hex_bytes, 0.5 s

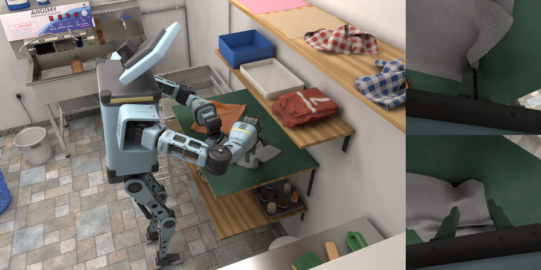R 176 1145 1207, 0 100 -1, -54 -1 -84, 54. L 8 1192 1299, 5 100 7, -54 9 -84, 5. Base. Camera 2092, -3 64 77, 100 5 0

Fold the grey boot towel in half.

82082681380A80F7CC818800800800800800800FFF800800800
